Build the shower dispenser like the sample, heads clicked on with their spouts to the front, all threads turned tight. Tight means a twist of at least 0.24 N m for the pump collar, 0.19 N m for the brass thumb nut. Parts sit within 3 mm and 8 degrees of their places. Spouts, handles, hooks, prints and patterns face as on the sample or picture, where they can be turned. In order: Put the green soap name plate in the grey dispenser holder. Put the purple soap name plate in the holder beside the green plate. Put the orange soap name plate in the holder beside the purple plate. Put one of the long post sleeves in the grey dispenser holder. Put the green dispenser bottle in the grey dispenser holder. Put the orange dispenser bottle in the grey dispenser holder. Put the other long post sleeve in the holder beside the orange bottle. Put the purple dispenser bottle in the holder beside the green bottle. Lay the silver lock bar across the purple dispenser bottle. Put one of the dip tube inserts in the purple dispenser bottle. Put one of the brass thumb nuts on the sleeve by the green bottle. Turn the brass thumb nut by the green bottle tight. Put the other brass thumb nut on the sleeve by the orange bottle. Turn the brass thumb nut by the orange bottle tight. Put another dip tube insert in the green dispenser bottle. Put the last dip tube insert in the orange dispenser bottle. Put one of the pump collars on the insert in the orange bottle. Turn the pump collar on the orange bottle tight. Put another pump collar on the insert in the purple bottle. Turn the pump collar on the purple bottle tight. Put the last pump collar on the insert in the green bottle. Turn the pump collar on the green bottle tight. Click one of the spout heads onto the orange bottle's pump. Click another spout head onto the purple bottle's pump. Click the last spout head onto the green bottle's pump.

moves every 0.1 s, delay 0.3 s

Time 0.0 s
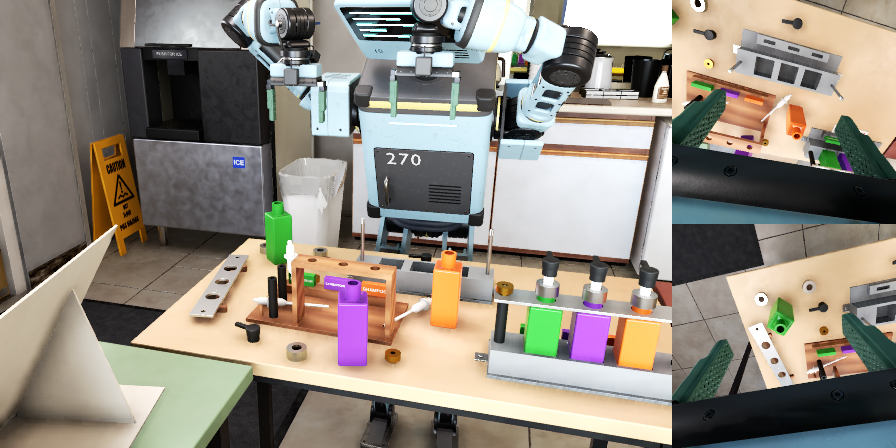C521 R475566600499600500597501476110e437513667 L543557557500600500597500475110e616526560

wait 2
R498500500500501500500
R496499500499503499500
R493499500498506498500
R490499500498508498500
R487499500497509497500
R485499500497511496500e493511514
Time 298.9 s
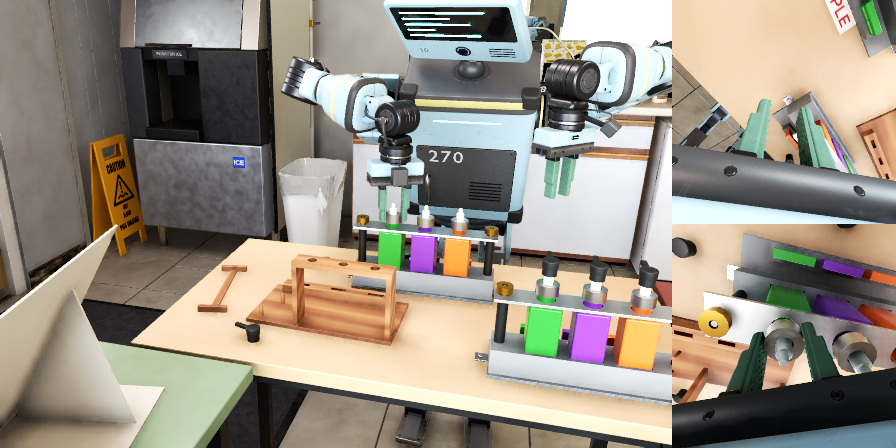C521 R528609549499600500600501497035e480543607 L604588522500600500411500454027e669532564

R500501499499554500500
R500501499499554500500e505489502
R500501499499554500500
R500501499499554500500e506489502
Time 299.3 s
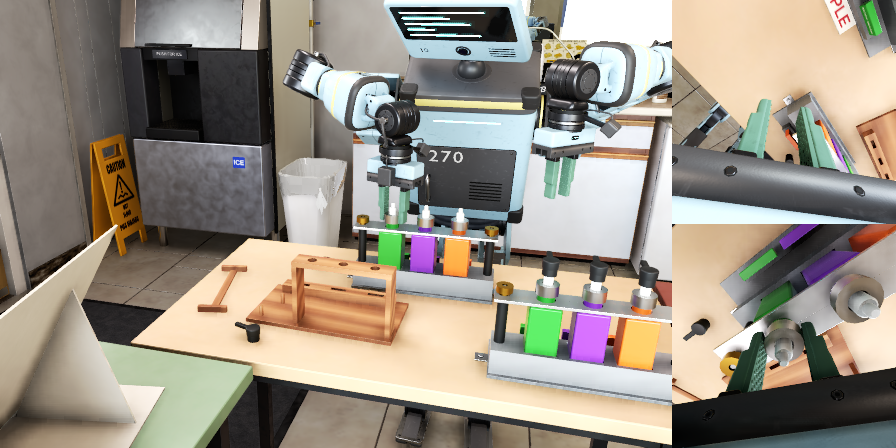C521 R529609549499600500567501426035e482539607 L604588522500600500411500454027e669532564

R500501499499554500500
R500501499500554500500e507488502
R500500499500550500500
R500500500499532500500
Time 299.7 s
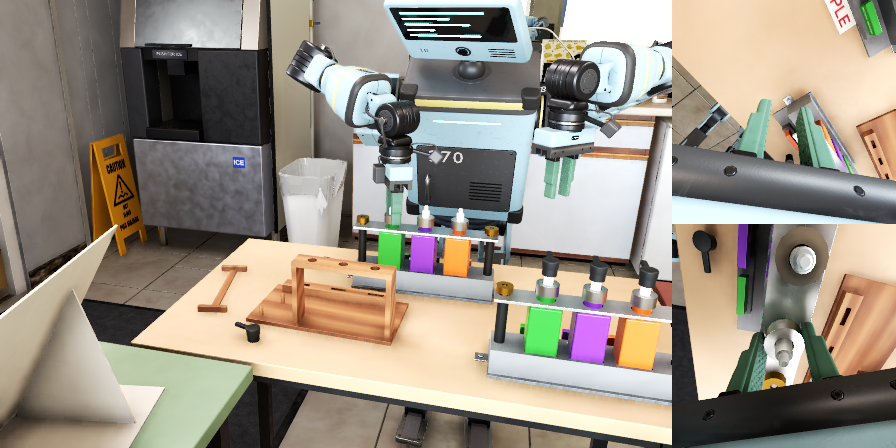C521 R529609549499600500493500400035e485534608 L604588522500600500411500454027e669532564

hold
R500500500500502500500
hold
hold
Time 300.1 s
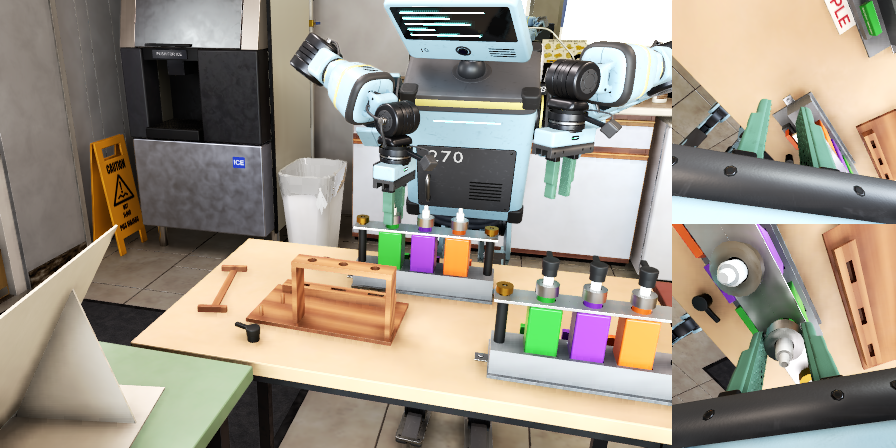C521 R529609549499600500448499415035e487531608 L604588522500600500411500454027e669532564

R500500500500500500513
hold
hold
hold
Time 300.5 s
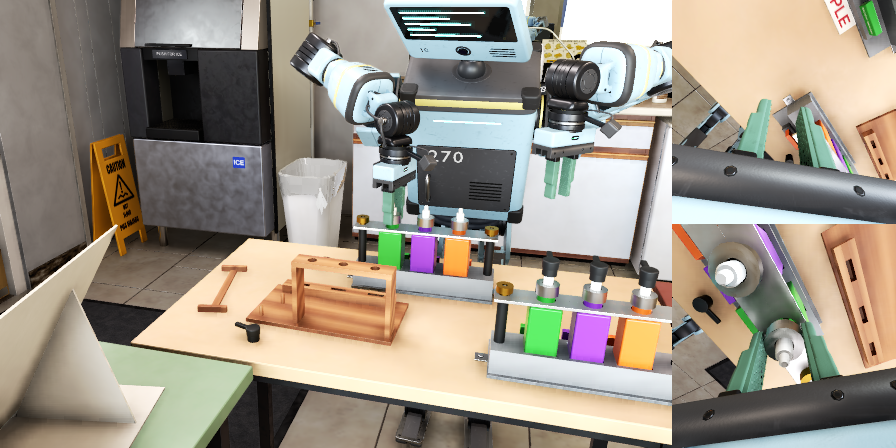C521 R529609549499600500447500415035e487531608 L604588522500600500411500454027e669532564

R500500500500496500500
R500500500500478500500
R500500500500458500500e495508499
R499501500500449500500
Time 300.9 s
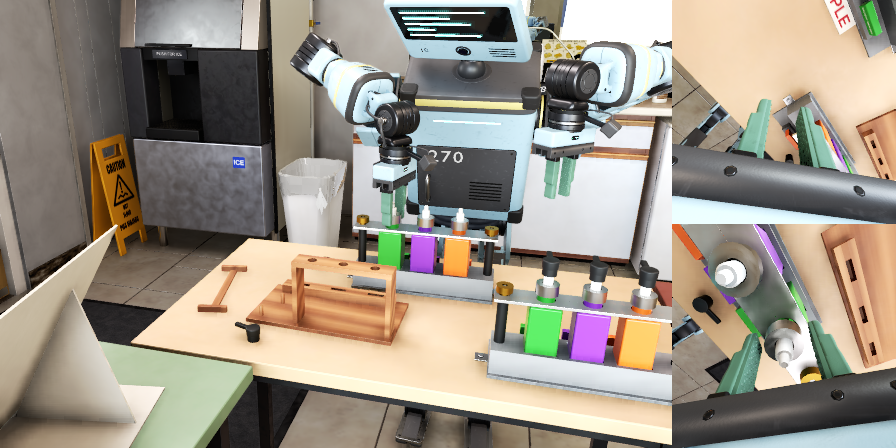C521 R529609549499600500449500414048e487531608 L604588522500600500411500454027e669532564

R500500500500447500500
R500500500500447500500e494509499
R500500500500447500500
R500500500500447500500
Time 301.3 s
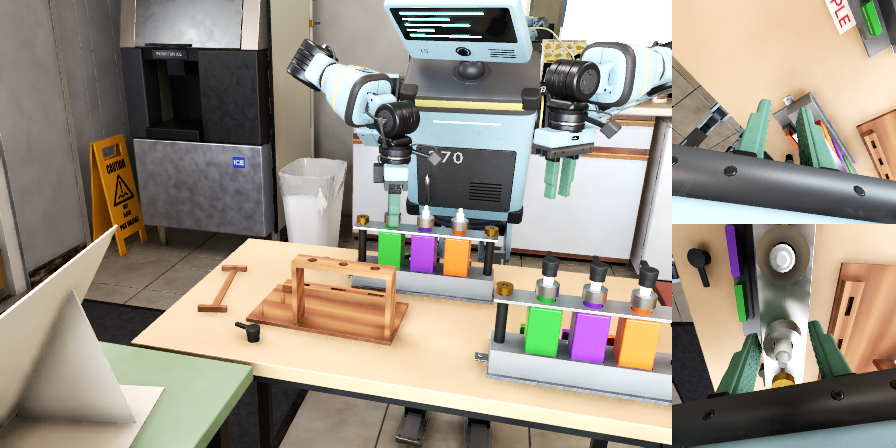C521 R528609549499600500516500401048e483536608 L604588522500600500411500454027e669532564

R500501500500447500500e496510498
R500501500500447500500
R501500500500448500500e496509499
R500500500501448500500
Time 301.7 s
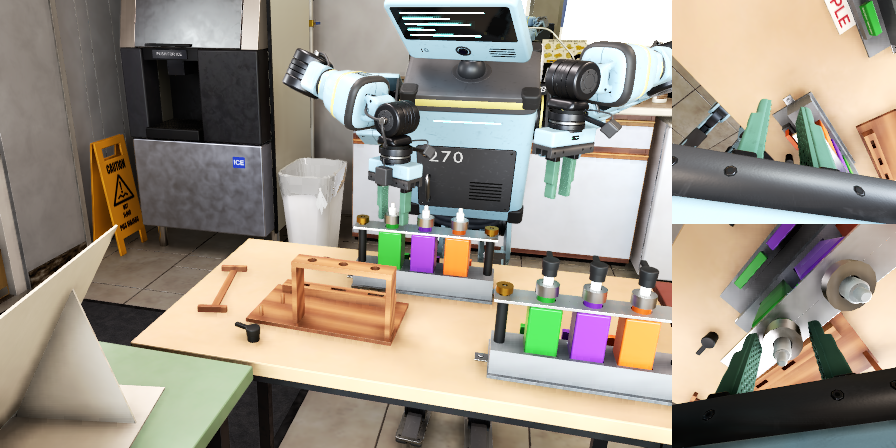C521 R528610549499600499581500442048e481540607 L604588522500600500411500454027e669532564

R500500500500447500500e498506499
R500500500500447500500
R500499500500447500500
R500500500500447500500e498506499
